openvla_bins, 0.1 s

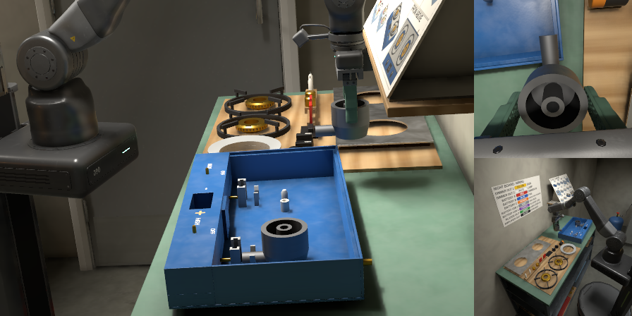R 216 -91 1502, 9 94 34, 8 -34 94, 72. Base. Camera 1416, -8 -94 -34

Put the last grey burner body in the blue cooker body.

112 133 119 126 127 127 143 128 128 128
